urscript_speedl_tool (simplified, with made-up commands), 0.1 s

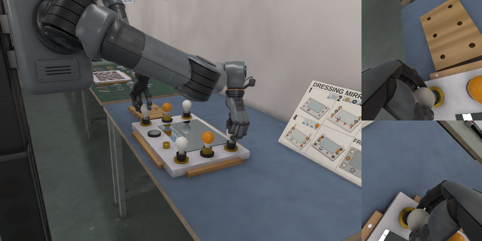R 197 406 932, -22 91 35, 31 40 -86, 37, tips 16 16 123, 26 70 125, 6 69 124, -13 40 65. L -157 399 1178, 26 92 -29, 71 -39 -59, 36, tips 17 -18 123, 26 -71 124, 6 -70 124, -13 -40 63. Base. Camera 507, 0 36 93, 100 -1 0

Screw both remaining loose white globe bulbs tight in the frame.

right: speedl(in_tool([-0.011, -0.003, -0.005, 0.08, 0.43, 0.96]), a=5)
right: rq_move(199)
right: set_thumb([0.000, 0.000, 0.000])
right: set_index([0.000, 0.000, 0.000])
right: set_middle([0.000, 0.000, 0.000])
right: set_ring([0.000, 0.001, -0.013])
left: speedl(in_tool([0.000, 0.000, 0.000, 0.00, 0.00, 0.00]), a=5)
left: rq_move(199)
left: set_thumb([0.000, 0.000, 0.000])
left: set_index([0.000, 0.000, 0.000])
left: set_middle([0.000, 0.000, 0.000])
left: set_ring([0.000, 0.000, 0.000])
set_base([0.000, 0.000, 0.00])
